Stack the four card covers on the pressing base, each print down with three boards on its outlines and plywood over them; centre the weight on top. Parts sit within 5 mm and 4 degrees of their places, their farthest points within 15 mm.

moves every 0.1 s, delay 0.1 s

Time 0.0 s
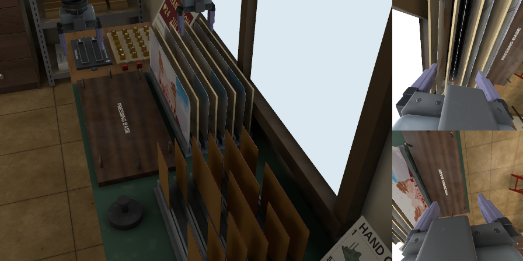C540 R417676560500600500405500470094e372633638 L501686612500600500405500470094e475640698

hold
B500499501
B501495504
B502490509
B504486513
B505481517
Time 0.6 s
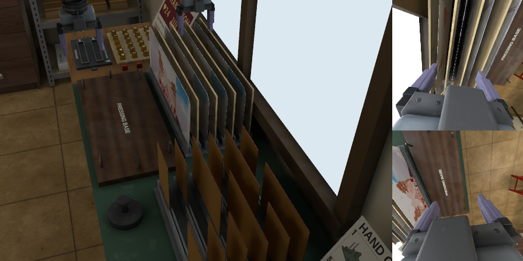C540 R417676559500600500405500468094e371633637 L501686612500600500405500469094e473640698

B506477522
B507472526
B508468530
B509464534
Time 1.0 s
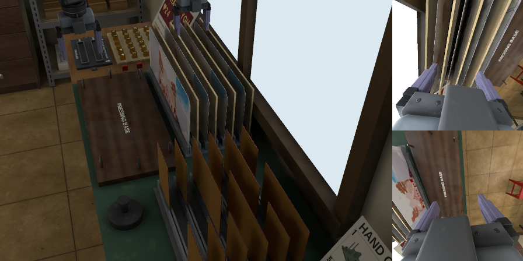C540 R417676554500600500407500462094e367633628 L497686612500600500407500462094e464640696

B510460537
B511457540
B512453544
B514449547
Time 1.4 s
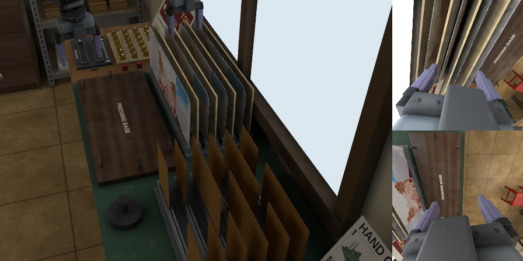C540 R418676546500600500412500452094e359633614 L491686613500600500412500452094e449640692

B515446550
B515444553
B516442555
B517439557
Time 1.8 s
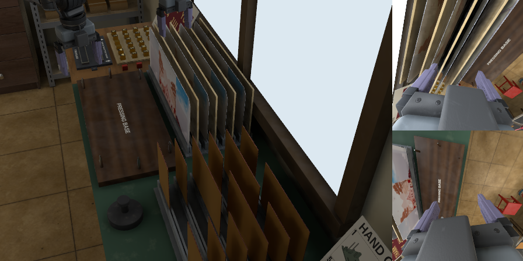C540 R421676535500600500421500439094e353633593 L483686612500600500421500439094e429640684

B518436560
B519434562
B519433563
B519432564
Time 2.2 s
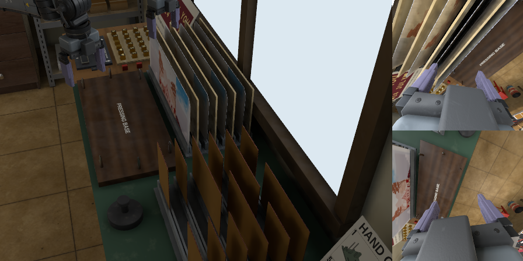C540 R426676523500600500433500425094e349633567 L473686610500600500433500426094e407640671

B519431564
B520431565
B521430566
B521429566
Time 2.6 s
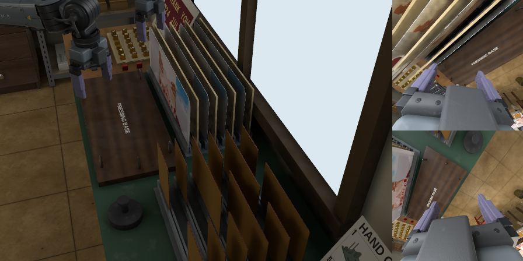C540 R435676511500600500450500414094e350633538 L463686605500600500449500414094e386640652

B520430566
B519431565
B519432565
B519433564
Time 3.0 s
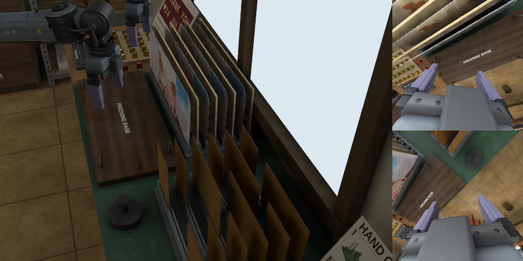C540 R446676500500600500468500405094e357633510 L454686599500600500468500405094e369640628

B519434562
B518435560
B518437558
B517440556
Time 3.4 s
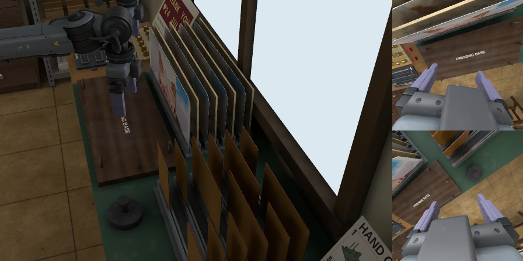C540 R458676493500600500487500401094e369633485 L447686591500600500487500401094e358640604

B516443554
B515446552
B514448548
B513451545
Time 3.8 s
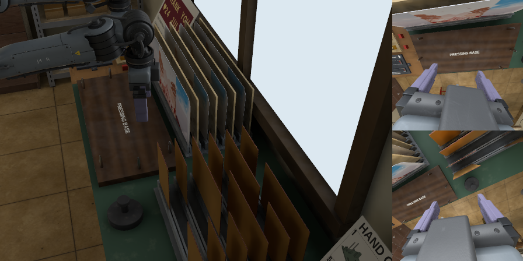C540 R470676488500600500504500400094e383633466 L443686583500600500504500400094e353640581

B512455542
B510459539
B509463535
B509466531
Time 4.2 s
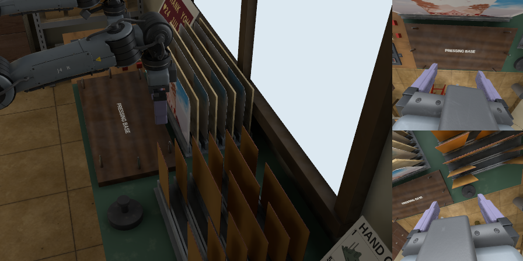C540 R480676486500600500518500402094e397633452 L440686577500600500517500402094e351640562

B508470527
B506475523
B505480520
B504484515
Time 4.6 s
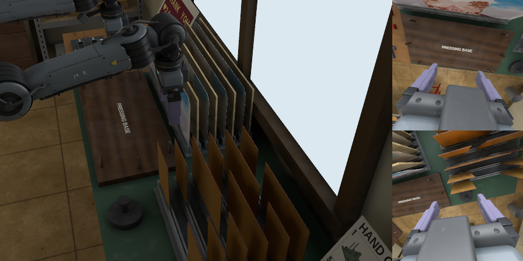C540 R486676485500600500526500403094e406633444 L439686572500600500526500403094e352640550

B502488511
B501493506
hold
hold
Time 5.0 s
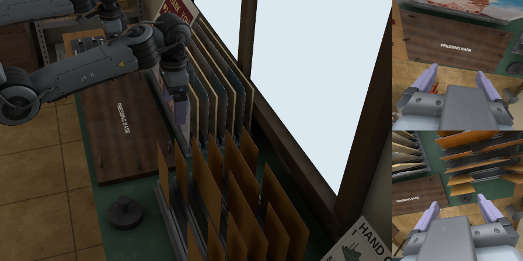C540 R489676485500600500530500404094e410633441 L438686570500600500529500404094e352640545

hold
hold
hold
R501501499500503500500 L502501501500497500500
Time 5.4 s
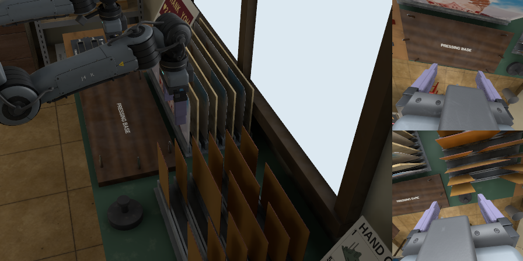C540 R489676485500600500529500404094e410633442 L438686570500600500529500404094e352640545

R503503498500506500493 L505501503500494500492
R505505497500510500500 L509502505500490500500
R506506496500513500486 L512503507500486500486
R507507494500516500500 L514504508500483500500
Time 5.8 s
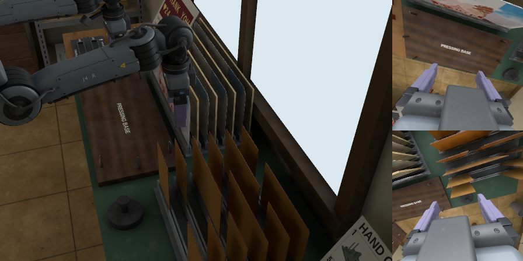C540 R490678484500600500518500402094e411633441 L441687572500600500541500409094e354640546

R508507494500517500483 L514504509500482500480
R508508494500517500500 L515503509500482500500
R508508494500518500494 L515503509500483500493
R508508494500518500500 L515504509500483500500
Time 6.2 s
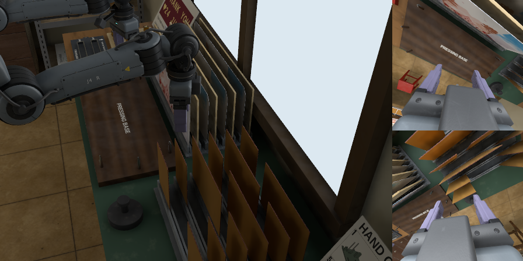C540 R494681482500600500492500400069e413632441 L448689576499600500564500423068e361639549

R508508494500517500493 L515504509500482500494
R508508494500517500500 L515504509500482499500
R508508494500518499494 L514504508501482499494
R507508494500518500500 L514504508501482500500
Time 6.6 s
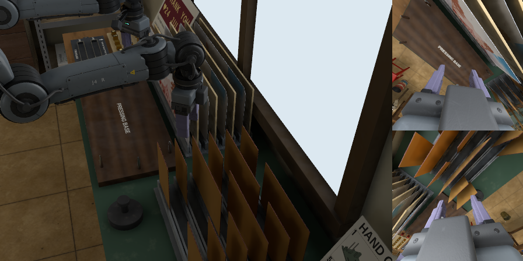C540 R497685479500600500465500406056e415631441 L454691580500600499583500444055e368637551

R507508494500517500494 L515504509500483500494
R508508495500517500500 L515503509500482500500
R508508495500517500494 L514504509500482500493
R508507495500518500500 L515504508500482500500
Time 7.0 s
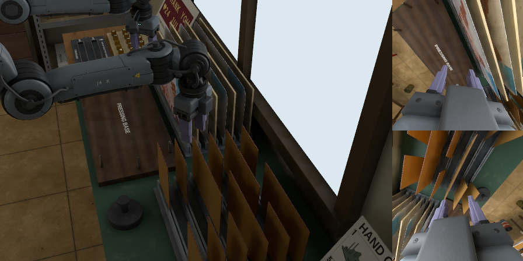C540 R501688476500600500441500419044e418630442 L460692584500600500595500468043e376634553

R507508494499518500494 L515504508500482500494
R508508494499517499500 L515504508500483500500
R508508495500517500494 L515504509500483500494
R508508495500517500500 L515504509500482499500
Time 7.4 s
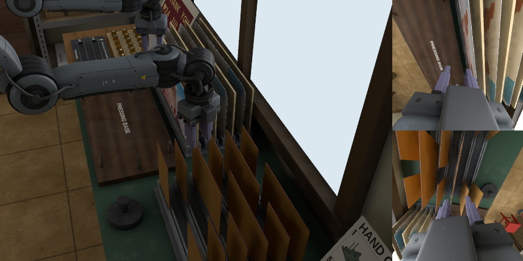C540 R504692474500600500421500438032e420628444 L467694587499600499600501495030e385629553

R508507494500517500494 L515503509500482499494
R506508494500517500500 L514504508500483500500
R507507495500515499500 L513503508501485500500
R505505497500511500500 L509502506501489500500
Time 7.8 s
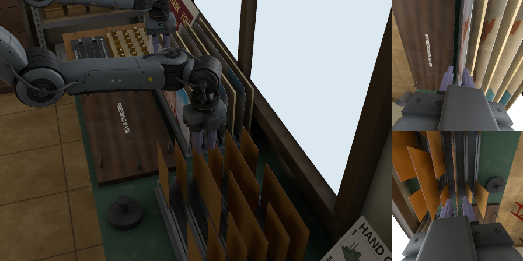C540 R507695471500600500408500461026e424625446 L474696591500600499597500522024e395623554

R503503498500507500500 L505502503500493500500
L503501501500496500500
R500501499500501500500 L501500500500499500497
L500500500500500500497
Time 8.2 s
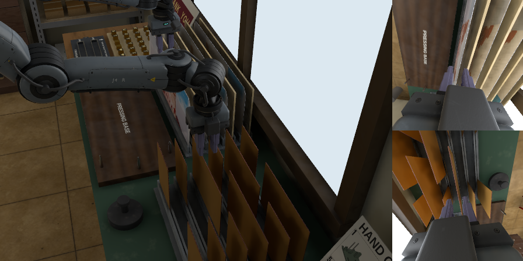C540 R509696471500600500405500469026e425624448 L476697593500600500595500532024e400619555

L500500500500500500497
L500500500500500500497
L500500500500501500497
hold
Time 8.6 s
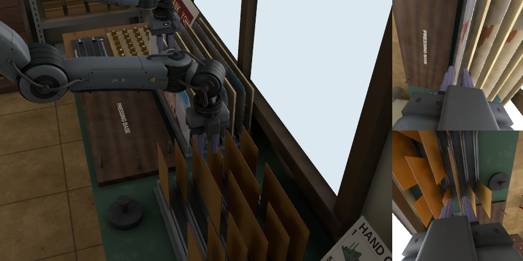C540 R509697471500600500405500470026e426624448 L476697593500600500595500532021e400619555

L500500500500500500500
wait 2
R500506500 L500505500
R500513500 L500511500
R500519500 L500516500
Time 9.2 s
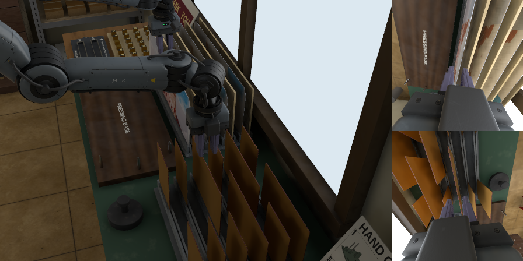C540 R509698470500600500405500469026e426624448 L476698593500600500595500531021e400618555

R500522500 L500519500
R500522500 L500517500
R500522500 L500513500
R500519500 L500506500
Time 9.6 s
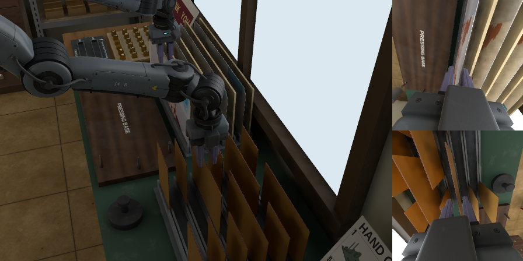C540 R509707470500600500405500469026e428621449 L476705593500600500595500531021e402616557

R500514500 L500502500
R500508500
hold
hold
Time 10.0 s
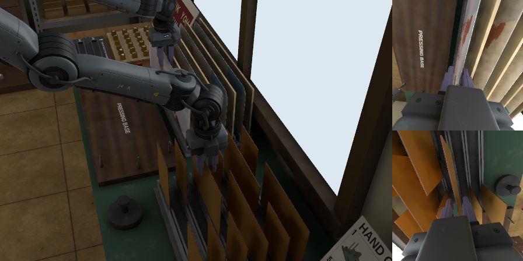C540 R509713470500600500405500470026e432619450 L476707593500600500595500531021e403615557

R499500500500500500474 L500500500500500500479
hold
hold
hold
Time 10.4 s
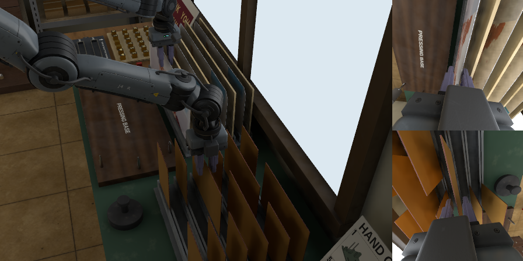C540 R508713470500600500405500470026e431619450 L476707593500600500595500531021e403615557

hold
hold
L500499500
R501495500 L500495500
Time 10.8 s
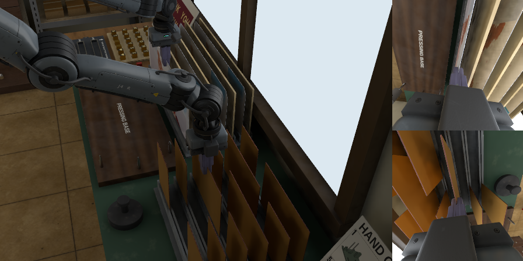C540 R508713471500600500405500470001e431619450 L476707593500600500595500531000e403615557

R501489500 L500489500
R500482500 L500482500
R500478500 L500478500
R500481500 L500481500
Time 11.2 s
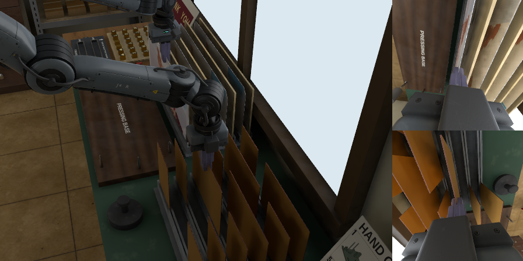C540 R509709470500600500405500470001e429621450 L476702593500600500595500531000e401617556

R500486500 L500486500
R500493500 L500493500
L500498500
hold
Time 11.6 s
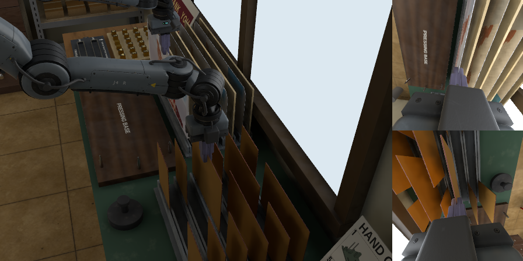C540 R508703471500600500405500470001e427623449 L476696593500600500595500531000e399619555

hold
hold
Le495504502
Le491507505
Le490506505
